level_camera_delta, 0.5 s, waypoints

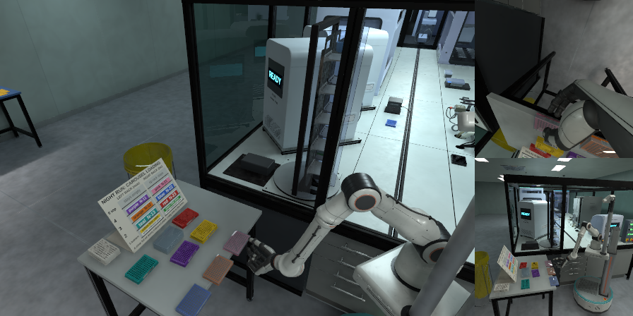R 60 1073 922, -62 1 78, 1 100 0, 37, tips 22 38 176, 33 96 178, 9 97 178, -14 57 94, -30 56 85. Base. Camera 1094, 0 53 85, 100 1 0

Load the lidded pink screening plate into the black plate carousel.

R472513517500499500484t501509498i499496499m500495499r500500498l501501498 B500500500
